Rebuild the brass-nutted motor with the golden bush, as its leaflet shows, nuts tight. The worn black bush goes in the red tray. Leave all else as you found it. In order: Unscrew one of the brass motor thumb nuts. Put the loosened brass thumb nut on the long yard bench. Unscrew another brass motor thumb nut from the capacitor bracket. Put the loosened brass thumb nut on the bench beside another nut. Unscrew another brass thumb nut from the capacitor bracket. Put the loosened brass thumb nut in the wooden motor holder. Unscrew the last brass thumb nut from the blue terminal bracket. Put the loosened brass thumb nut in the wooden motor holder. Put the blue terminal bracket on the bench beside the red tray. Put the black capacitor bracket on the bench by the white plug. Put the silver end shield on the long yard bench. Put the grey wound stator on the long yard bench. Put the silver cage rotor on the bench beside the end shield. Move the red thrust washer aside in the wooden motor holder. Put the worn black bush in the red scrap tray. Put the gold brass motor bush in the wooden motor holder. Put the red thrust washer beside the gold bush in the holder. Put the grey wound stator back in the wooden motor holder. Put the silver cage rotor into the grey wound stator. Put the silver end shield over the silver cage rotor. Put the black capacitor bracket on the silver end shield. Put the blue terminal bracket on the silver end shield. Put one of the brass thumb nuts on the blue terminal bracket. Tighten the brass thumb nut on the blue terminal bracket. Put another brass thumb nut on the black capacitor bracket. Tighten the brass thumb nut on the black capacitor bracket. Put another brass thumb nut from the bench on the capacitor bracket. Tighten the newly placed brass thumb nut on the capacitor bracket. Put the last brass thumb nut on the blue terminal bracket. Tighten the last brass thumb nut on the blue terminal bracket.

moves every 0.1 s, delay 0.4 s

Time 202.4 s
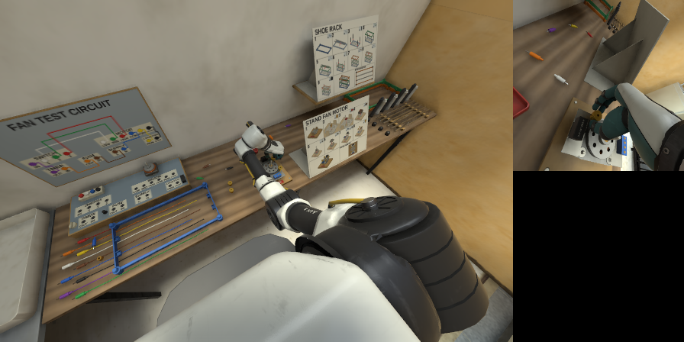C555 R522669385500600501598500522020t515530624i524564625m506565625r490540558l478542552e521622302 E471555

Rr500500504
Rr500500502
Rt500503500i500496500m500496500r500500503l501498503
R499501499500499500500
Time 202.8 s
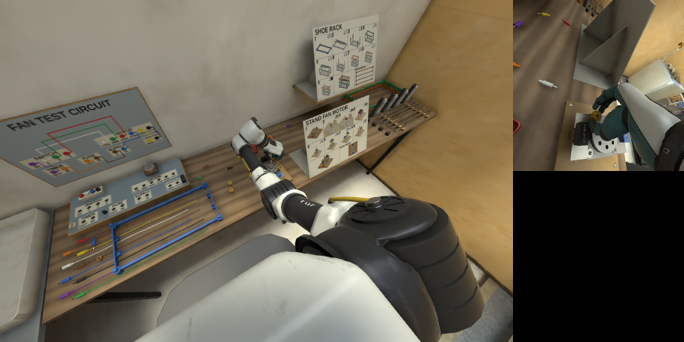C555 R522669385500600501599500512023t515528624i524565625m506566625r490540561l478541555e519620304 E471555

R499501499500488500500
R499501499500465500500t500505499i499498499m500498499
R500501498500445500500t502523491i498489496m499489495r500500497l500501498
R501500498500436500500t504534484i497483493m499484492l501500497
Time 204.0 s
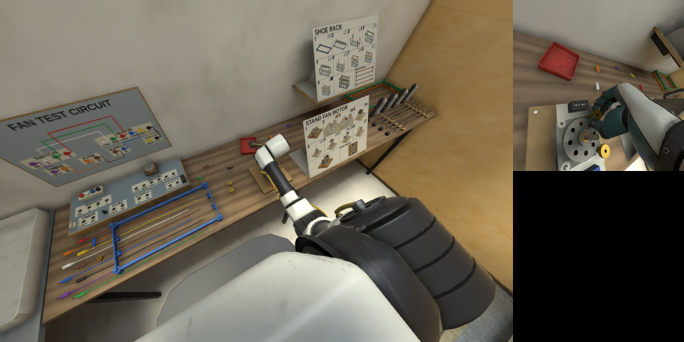C555 R522669385500600500505500600010t518535623i523560624m504559623r491540561l480539555e544633285 E471555

R499500500500500500500t495509497i500496499m501497499r500501498l500501499
Rt496507498m501498499r499501499l500501499
Rt497510496i499495498m500496498
R500500501500501500500t500505498i499498499m500498499r500501500
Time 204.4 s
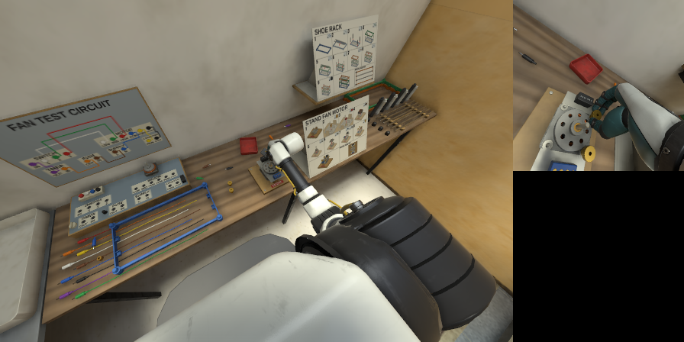C555 R522669384500600501466499594012t517534623i523561625m505561624r490540558l479540553e557630287 E471555

R500500501500502500500t501500500i500501500m499500500r501499500l500499501
R500500500500515500500t501498500i500503500m500502500
R500500500499535500500t500498500i500503500m500503500
R499501500499551500500
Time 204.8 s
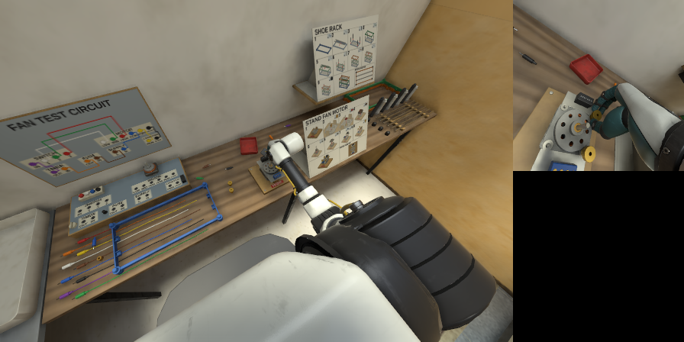C555 R522669384500600501466499594013t515533623i524560624m506562624r490541557l478541551e557630287 E471555

R498501500500560499500m500501500
R497501499500564499500
R498501500500565499500
R498501500500565499500t500499500m500501500r500500502l501500502
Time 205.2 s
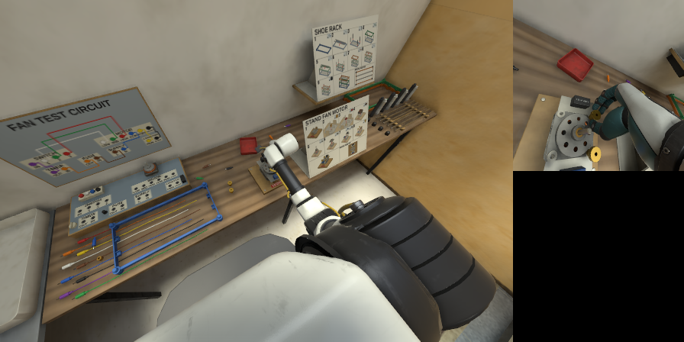C555 R522669385499600500496500600019t516530623i524564624m506564624r491540557l478540552e552632285 E471555

R498500500500565498500t500499501i500501501l501499504
R499499500500556498500
R500499499500533498500t500499501i500501501m500501501r499500502l500500504
R500500498499512499500i500501500r499501504
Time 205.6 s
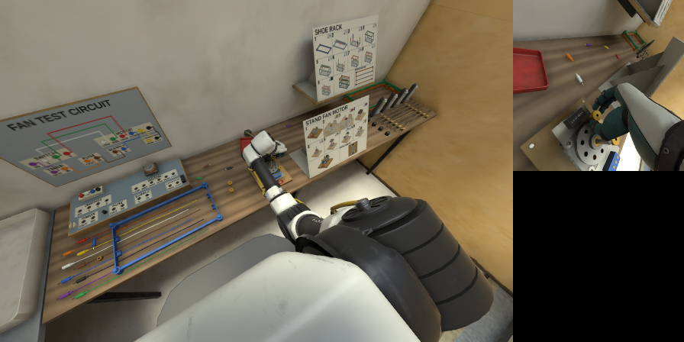C555 R522669385499600500573501568020t516529623i524564624m506564624r491540557l478540552e532631290 E471555

R499501498499502500500r499501504l500500502
Ri500501500r500500504l500500502
Rt500504500i500497500m501496500r500499504
Rt500510498i499496499m500496499r500499502
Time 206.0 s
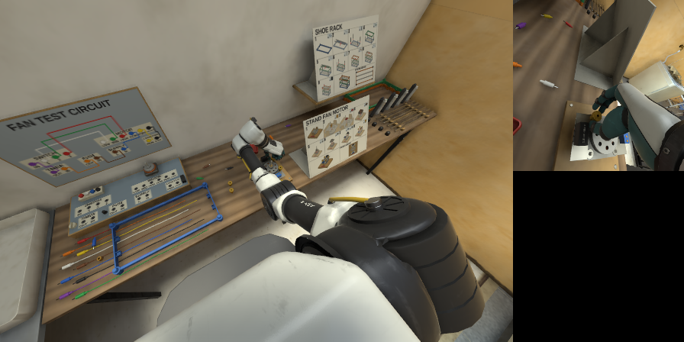C555 R522669385501600501599499513023t515528624i524565626m506566625r490540560l479539557e520621303 E471555

R500500499500497500500t500503500i500498500m500498500r500500501
R500500499500479500500t501511497i499495499m500495498r500500499l501500499
R500501499500456501500t502522492i499489497m500489496r500500497l501500497
R500501498500441501500t503530487i498485495m499486493
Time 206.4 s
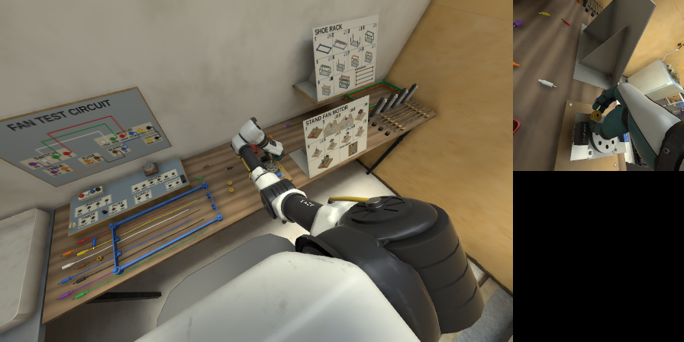C555 R522669385500600500599500512020t515530624i524564625m506564625r490540566l478539559e519620304 E471555

R501500498501436500500t502525489i498489495m499488494r500500497
R501500499501435500500t501523491i498490496m500489495r500500497l501500498
R501500500501435500500t500520493i498491497m501491497l501500498
R501499500501437500500t499519493r500500497l500500498
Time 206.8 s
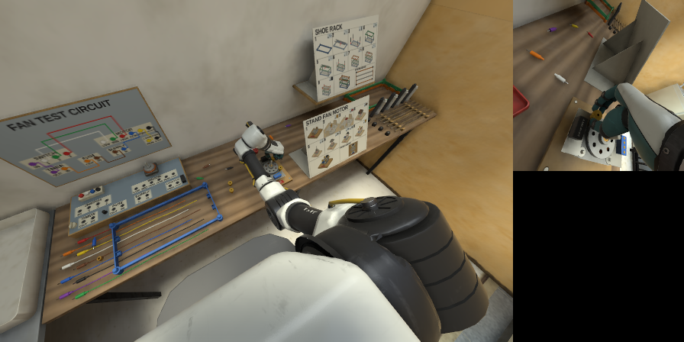C555 R522669385500600499587501549013t516534624i524561625m506562625r490540564l479539558e523625298 E471555

R501499500501440501500t498517494i499492498m500493498r500500497l500500498
R500500500500455501500t497513495i499494498m500494498l500500498
R500499500500476501500t496510497i499495499m500496499r500501498l500501498
Rt496507498i499497499m500497499l500501498
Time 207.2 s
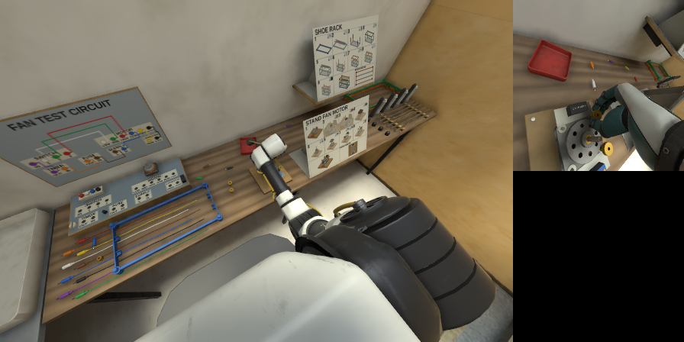C555 R522669385500600500518500598012t518534624i523561625m506561624r490540561l479539555e541633286 E471555

Rt496506498r500501499
Rt497506498m500497499r500501499l500501499
Rt498504499i500498500m500498499
Rt500501500i500499500m500499500
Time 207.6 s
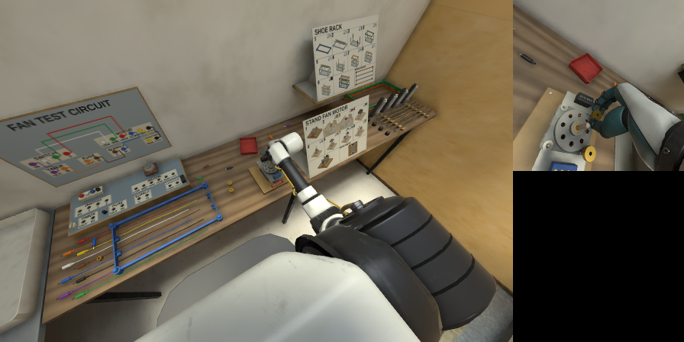C555 R522669384500600500467500594013t517533624i523561625m506562625r490540558l479540552e557630286 E471555

R500501500500505500500t501499500i500501500m500501500r500499501l500499501
R499501500500523500500t501497500i500503500m500503500
R499501500500542500500t500497500i500504500m500504500
R498501499500555500500
R498501500500561499500i500501500
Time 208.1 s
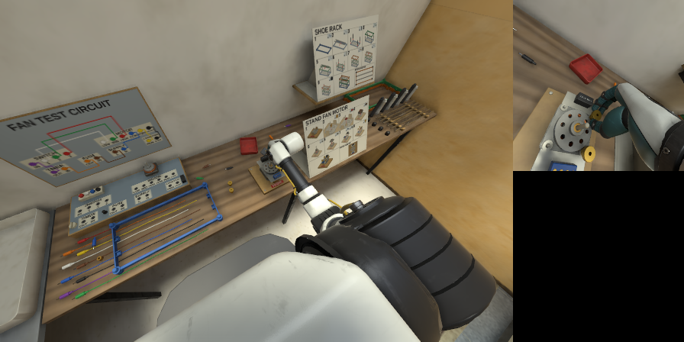C555 R522669384500600500467500594015t515532624i524562625m506562625r490541557l478541551e557630287 E471555

R498501500500564499500r500500501
R498500500500565499500t500499500r500500502l501499504
R498500500500566499500t499499500r500501504l501499503
R498500500499565498500r500500504
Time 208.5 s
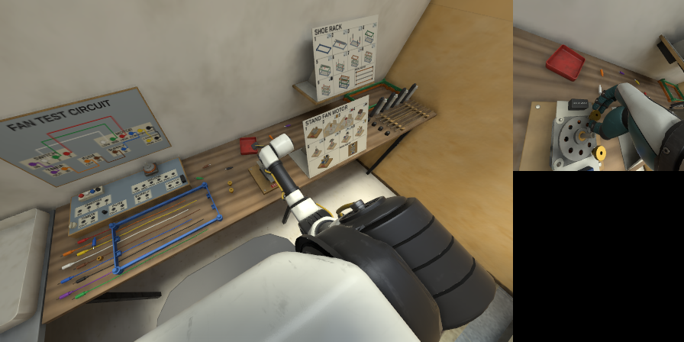C555 R522669385499600500524500597022t516529624i524566625m506566626r491540558l478540552e540633286 E471555

R498499499499547498500i500501500r500500504l500500502
R499499498500523498500r499500504
R500500498500507499500r499500502l500500502
Rr500500502l500500502
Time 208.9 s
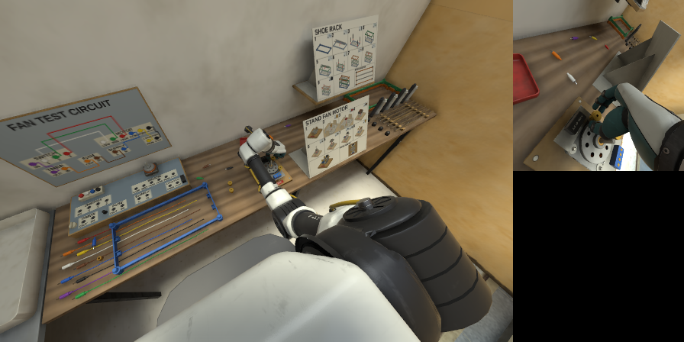C555 R522669385499600501585501552023t516528624i524566625m506566626r491540560l479539555e526628295 E471555

hold
R499501499t500502500i500499500m500499500r500500501l500500502
R499501499500499500500t501516496i499492498m500492497r500500499l501500500
R499501499500491500500t500504500i500497500m500497500r500500501l501500501
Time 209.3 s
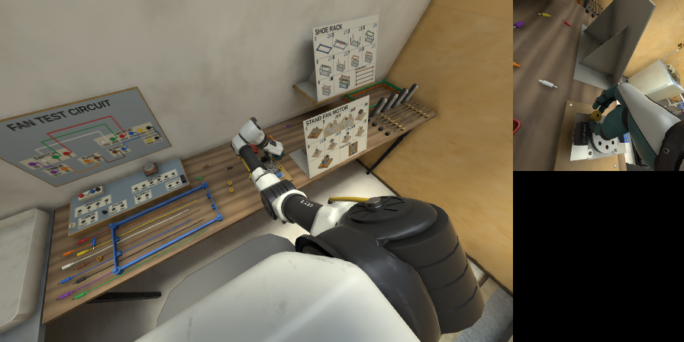C555 R522669385501600501599499513024t515528624i524566625m506566626r490540565l478539557e519620304 E471555

R500501499500470501500t502519493i499490497m500491496r500500499l501500499
R500501499500449501500t504534484i498484494m499484492r500500497l500500497
R501500498500437500500t505536481i497483493m499482491
R501500499501435500500t503533483r500500497l501500497
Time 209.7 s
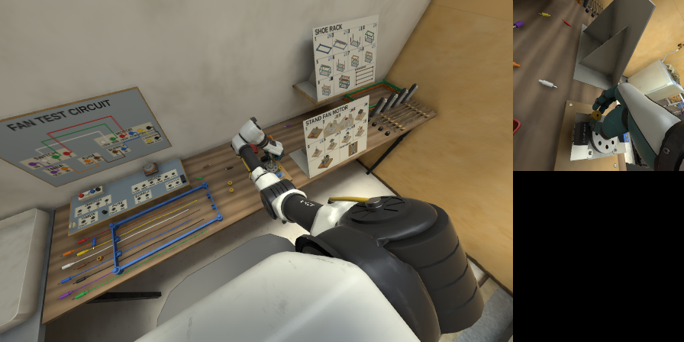C555 R522669385500600500599499514016t515532624i523563625m506563625r490540565l479539559e519620304 E471555

R502500500501435500500t502531485i497485494m501485493r500500497l501501498
R501499500501436500500t499528487i498486495m501488495l501501498
R501499500501438500500t497525489i499488496m501491496r500500497l500500498
R500499501501443501500t496518493i499492498m500493498r500500497l500500498
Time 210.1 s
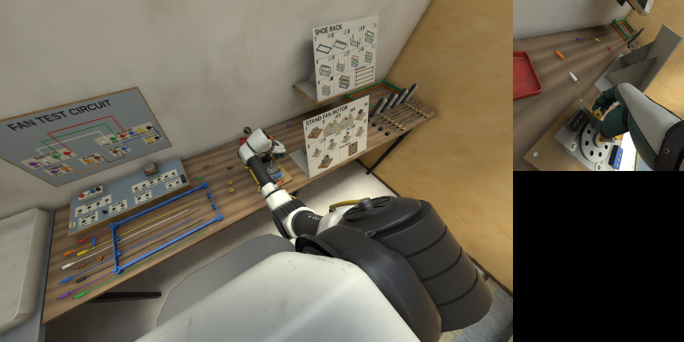C555 R522669385500600499568501573010t518535623i523561624m504560623r490540563l479539556e528629292 E471555

R500498501501462501500t495513495i499494498m501496498l500500498
R499497501t494509497i499496499m501497499r500501498l500501498
R499497501t494506498i499497499m501498499
R499497501500499500500i499498499l500501499
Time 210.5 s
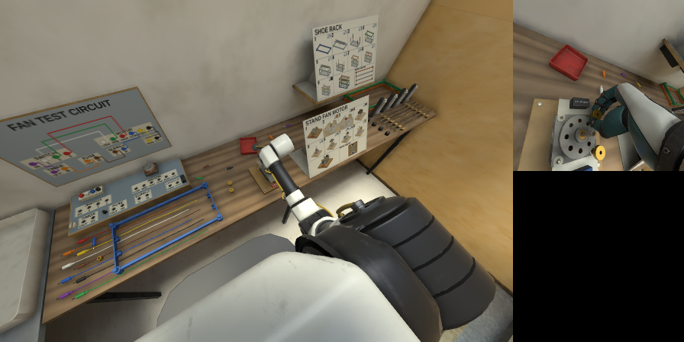C555 R522669384501600500490500600011t519535623i524561625m505560624r491540560l479540554e548633285 E471555

Rt497509497i499497499m500496498r499501499
Rt499512496i499495499m500494498l500501500
Rt500516495i499493498m500493497r499501499
Rt500517495m500492497r500502499
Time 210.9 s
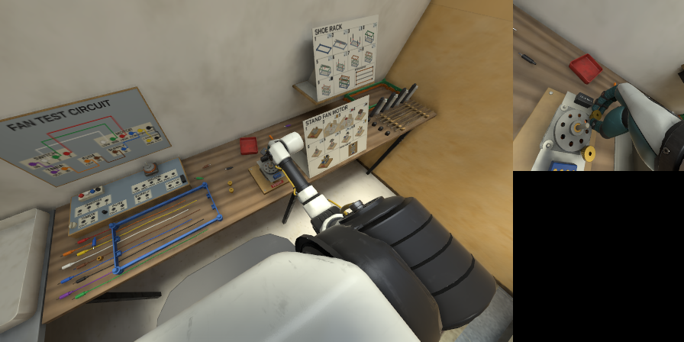C555 R522669384500600500467500594014t515533624i524561625m506562625r491541557l479541551e557630287 E471555

Rt500516495m500493497
Rt500514495i499495498m500494497
Rt500511497i499496499m500495498
Rt499508497i499497499m500496498
hold
Rt500504498i500498499m500498499
R500499500501501500500t500501500i500499500m500499500
R499499500501511500500t500499500i500502500m500502500
R499500499500531500500t500497500i500504500m500504500
R499502499499548500500t500498500
R498502499500559500500i500501500
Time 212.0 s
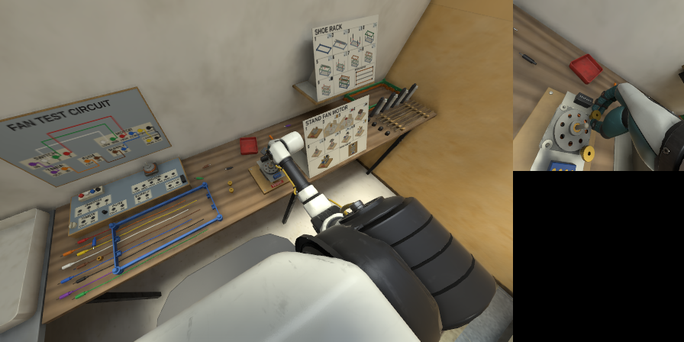C555 R522669384500600500466500594014t514532624i524562625m507562625r490543556l478542551e557630287 E471555

R498503500500563499500
R498503500500565499500r500499501l500500501
R498502499500559499500t500499500i500501500r500498504l501498503
R498501499500538498500r500499504
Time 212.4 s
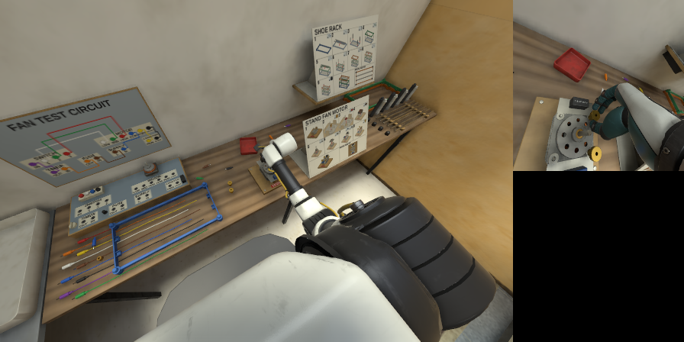C555 R522668385499600500511500599021t514529624i524565625m507565625r490543556l478542551e543633285 E471555

Rm500501500r500500504l500498503
R500501498r500500504l500498503
Rr500500503
Rl501500502
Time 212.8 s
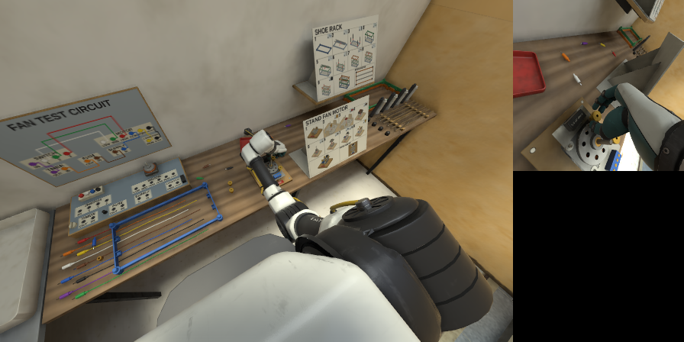C555 R522669385499600501576501565022t514528624i524565625m507566625r490542557l478541552e529629292 E471555

Rr500500502l501500502
hold
R499501499t501499500l500500502
Rr500499501
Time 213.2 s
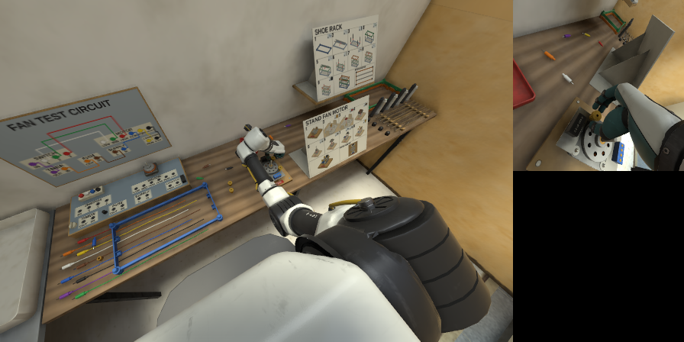C555 R522669385500600500584500554023t514528624i524566625m507567625r490541563l479539557e526628294 E471555

R499501499
Rr500499501
hold
Rt500501500m500499500
Rt500504500i500496500m500495500
R500500499500499500500
R500501499500484500500t500504500
R500501499500460501500t501511497i499496499m499495498r500500499l500501499
R500501498500442501500t502524491i498491497m499489495r500500497l500501498
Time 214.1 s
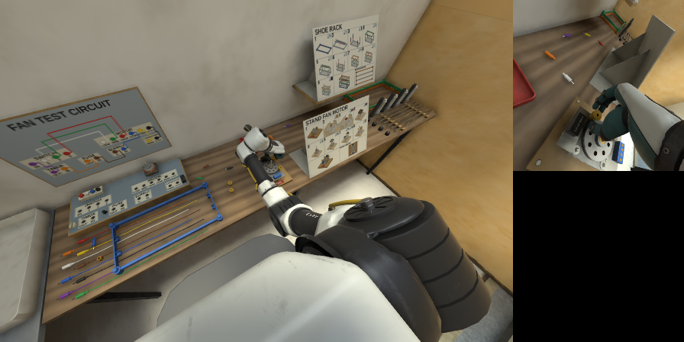C555 R522669385500600500584500554023t515527624i524566625m507566625r490540566l479539559e526628294 E471555

R501500498500436500500t502528488i498488496m499487494l501500497
R501500499501437500500t502528488i498487495m500487494r500500497l501501497
R501499500501441501500t501526489r500500497
R500499499501451501500t500525490m499486494r500500497l500500498
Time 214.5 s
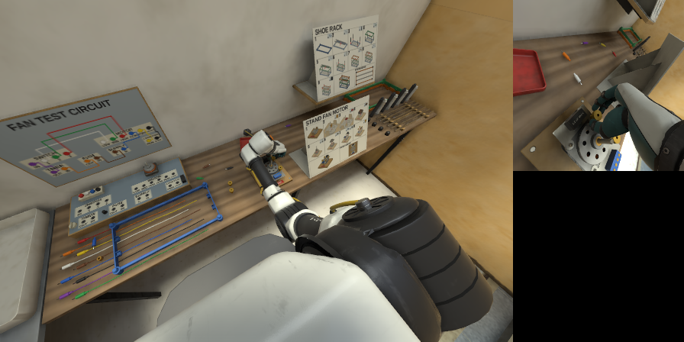C555 R522669385500600500561501579015t516532624i524562625m506562625r490540565l479539559e530630290 E471555

R500497499501471501500t499522491i498489496m499487494r500500497l500500498
R499497500t499519493i498491497m499490496l500500498
R499498500500498500500t499515495i499493498m500491497r500501497l500501498
Rt499510497i499496499m500494498l500501498
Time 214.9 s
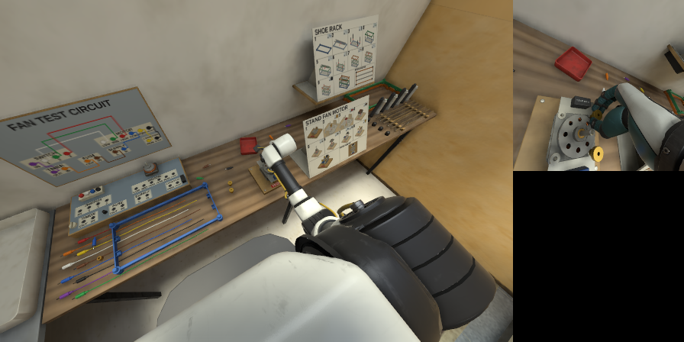C555 R522669385500600500483500599012t517534623i524561624m507562625r490540561l479540555e551632285 E471555

Rt500509497i499497499
Rt500507498m500495498r499501499l500501499
Ri500498499m500494497l500501499
Rt500510497i500496499m500493497r499501499
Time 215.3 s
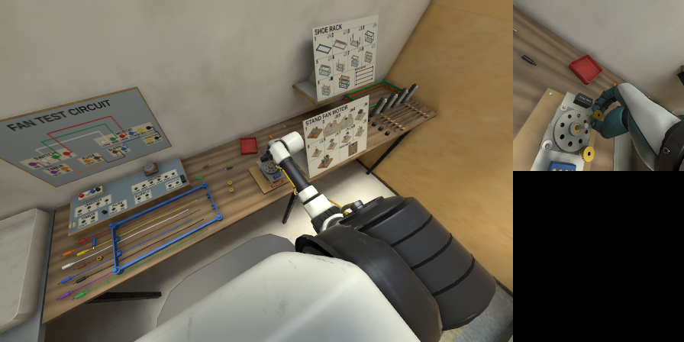C555 R522668384500600500466500594013t515533624i524560624m506563626r491541557l479541552e558630287 E471555

Rt501512496m500492497r500502499
Rt501515495i499495498m500491496
Ri499495498
Rt501515495i499494498m499490496
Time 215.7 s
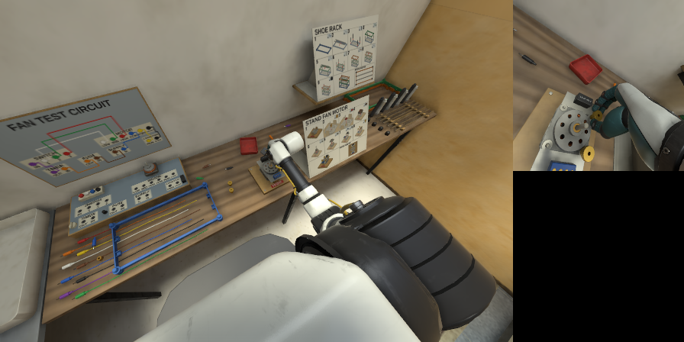C555 R522668384500600500466500594014t514533624i523561624m506562625r490542557l478542551e557630287 E471555

Rt502518494i499493498m499489495
R501496499t502519493i499492498m499488495
R502492497
R512491491t501517494i498493498m500489495
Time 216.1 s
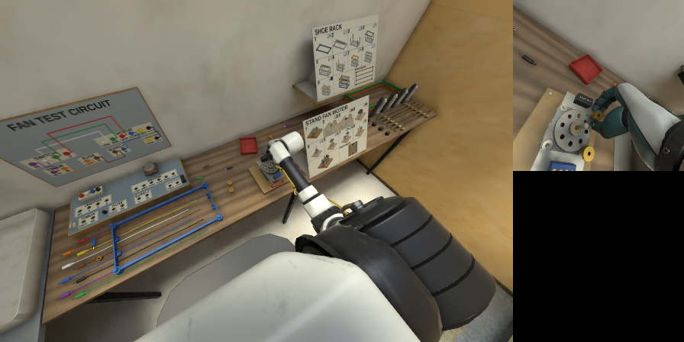C555 R522668384500600500466500594013t515533624i524560624m507562625r490543556l478542551e558630287 E471555

R523494484t501515495i498494498m500490496
R533500477t501514496i499495499m500491497
R538507473t501512497
R530521478t501511497i499496499m500492497
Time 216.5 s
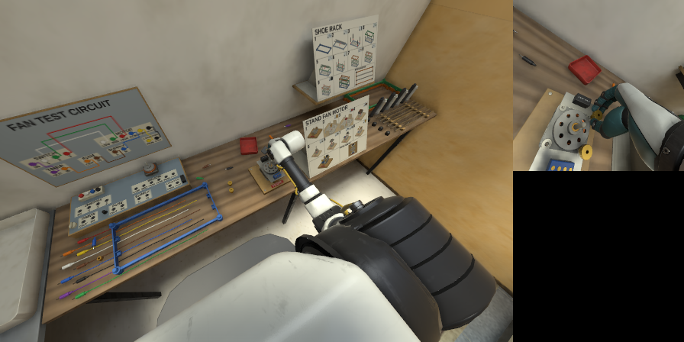C555 R524666383500600500466499594012t515534623i524560625m506562625r490543556l478542551e561630286 E471555

R517535487t500508498i499497499m500494498
R505536495t500506498i499499499m500495498
R500527498t500504499i500500499m500496499
R499517500t500503500m500497499r500499501l501499501
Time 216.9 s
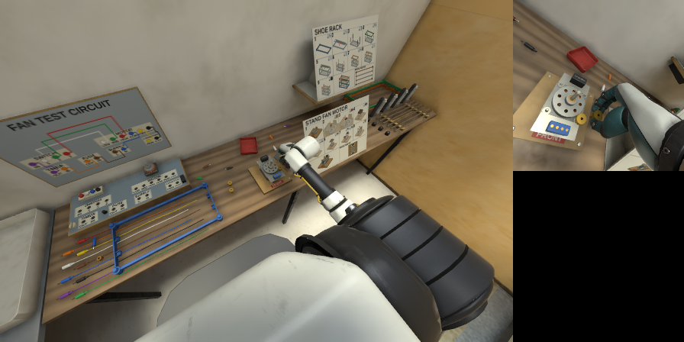C555 R536667375500600501466499594013t515533624i524560625m506562626r490543556l478542551e576625281 E471555

R500512500t500504499m500496498r500499502l501499502
R499507500t501507498i500498500m499495498
R499503499t501506498i500499500
Rt500507498
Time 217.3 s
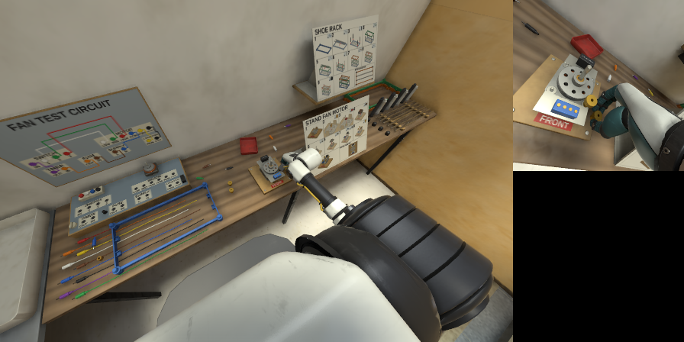C555 R539679373500600500466500594015t515532624i523561625m507563626r490543556l478542551e578626276 E471555

Rt500507498i499498500m500495498r500500499l500501499
Rt500509497i499497499m500494497
Rr500501498
Rt500508498m500494498l500500499
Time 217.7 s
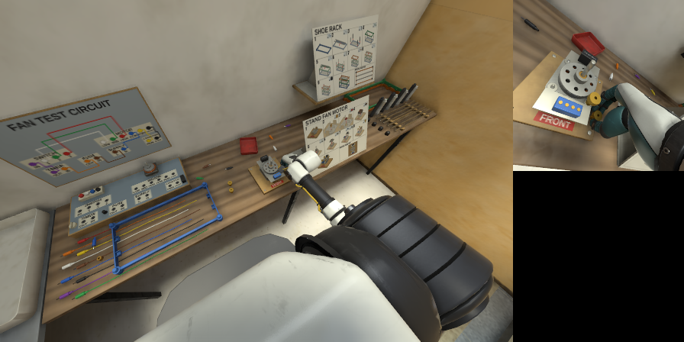C555 R539682373500600500466500594014t515532624i524561625m506562626r490542558l479541553e576627275 E471555

Rt500503500i500499500m500498500r499500500
Rt500499500i500501500m500501500r500499501l500500501
Rt500497500i500503500m500503500l500500501
Rt500496500i500505501m500505500
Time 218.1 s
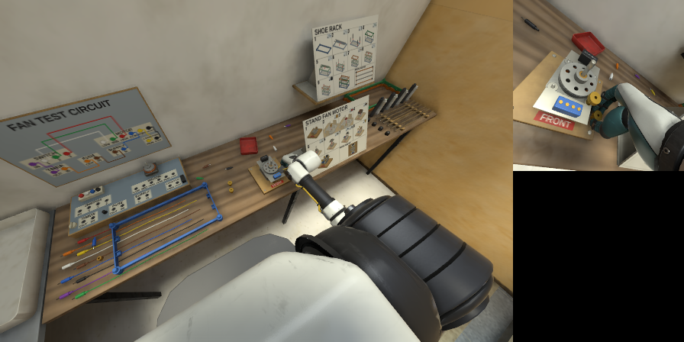C555 R539681373500600500466500594014t515532624i523561625m506562625r490543556l478542551e576627275 E471555

Rt500494500i500507501m500507500r500499502l501498502
Rm500504500r500497503l500499503
R499501500r500499506l501498505
hold
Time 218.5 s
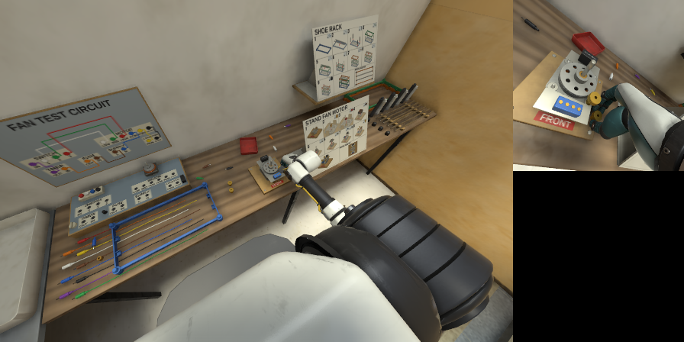C555 R539681373500600500466500594018t515530624i523563625m506564626r490542557l478542552e576627275 E471555

Rl501499504
Rr500500502l500500502
R499497500r500500502l500500502
R499492500r500500502
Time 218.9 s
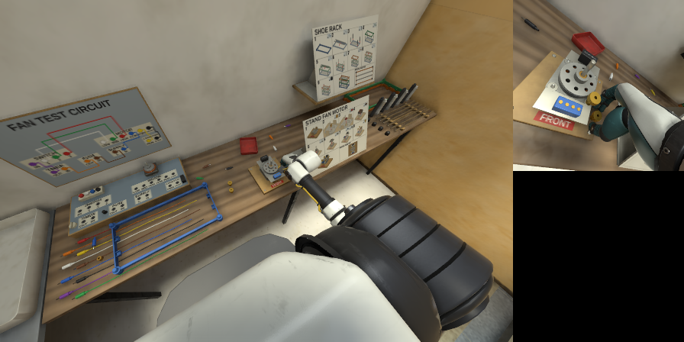C555 R539681373500600500466500594029t515525624i523569626m506569626r490540562l478540556e576627275 E471555

R500489499
R500488499
R499492499
hold
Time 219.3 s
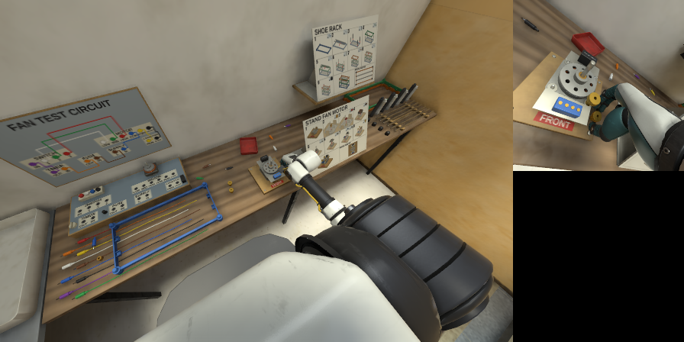C555 R539681373500600500466500594029t515525624i523569626m506569626r490540565l479539559e576627276 E471555

R499500500
hold
hold
hold
